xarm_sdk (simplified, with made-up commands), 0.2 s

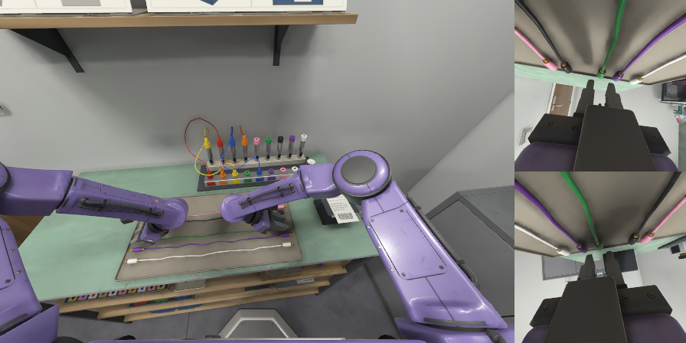R 427 -92 45, 8 -76 -64, 99 11 0, 23. L 378 404 45, -7 77 -64, -100 -9 0, 23. Base. Head 0 46. Camera 130 0 620, 70 0 -72, 0 -100 0
right.set_servo_cartesian([427.4, -92.5, 45.3, 179.8, 50.0, 96.0])
right.set_gripper_position(209)
left.set_servo_cartesian([378.0, 403.8, 45.4, 179.7, 50.2, -85.2])
left.set_gripper_position(210)
base.move(0.0, 0.0, 0.0)
head.move(-0.1, 45.9)

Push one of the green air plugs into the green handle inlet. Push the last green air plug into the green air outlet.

right.set_servo_cartesian([429.3, -95.3, 24.6, 180.0, 49.5, 95.7])
left.set_servo_cartesian([379.9, 406.9, 26.2, 179.7, 50.2, -85.2])
